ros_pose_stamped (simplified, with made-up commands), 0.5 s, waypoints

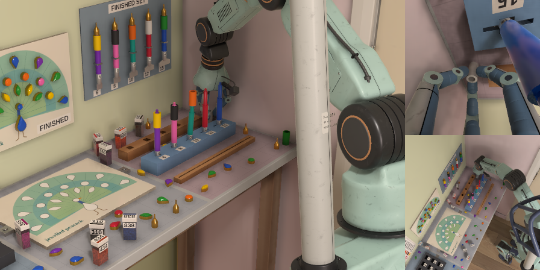R 629 -107 34, 20 -11 -97, 42 91 -1, 15, tips 0 -16 147, 13 8 147, -14 8 147. Camera -739 886 733, 74 -53 -41, -57 -82 2
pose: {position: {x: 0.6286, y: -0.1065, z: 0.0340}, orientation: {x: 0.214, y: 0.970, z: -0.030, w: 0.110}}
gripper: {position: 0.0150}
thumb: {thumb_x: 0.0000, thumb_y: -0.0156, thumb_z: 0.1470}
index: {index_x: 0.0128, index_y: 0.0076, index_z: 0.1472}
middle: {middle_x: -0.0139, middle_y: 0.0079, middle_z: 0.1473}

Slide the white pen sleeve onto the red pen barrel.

pose: {position: {x: 0.6252, y: -0.1058, z: 0.0601}, orientation: {x: 0.212, y: 0.971, z: -0.030, w: 0.109}}
gripper: {position: 0.0000}
thumb: {thumb_x: 0.0000, thumb_y: -0.0054, thumb_z: 0.1417}
index: {index_x: 0.0000, index_y: 0.0001, index_z: 0.1391}
middle: {middle_x: -0.0007, middle_y: 0.0000, middle_z: 0.1392}
